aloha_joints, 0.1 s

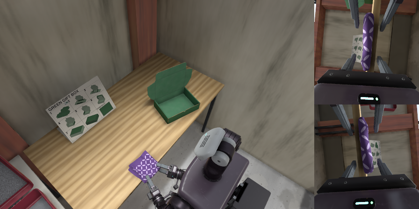R joints -4 34 -82 94 66 16 -62, 353 -49 784, 93 36 5, -5 -2 100, 64. L joints -1 35 -85 94 69 14 -60, 353 53 784, 93 -36 5, 5 -2 -100, 64. Torso joints 707. Base. Camera 30 379 2073, 40 -50 -77, -77 -64 1
[-0.019, 0.607, -1.489, 1.633, 1.201, 0.246, -1.056, 0.59, -0.064, 0.592, -1.425, 1.636, 1.158, 0.276, -1.083, 0.58, 0.707, 0.000, 0.000, 0.000]

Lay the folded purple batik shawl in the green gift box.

[-0.017, 0.599, -1.484, 1.630, 1.201, 0.241, -1.061, 0.59, -0.059, 0.589, -1.423, 1.636, 1.151, 0.271, -1.083, 0.58, 0.707, 0.000, 0.000, 0.000]
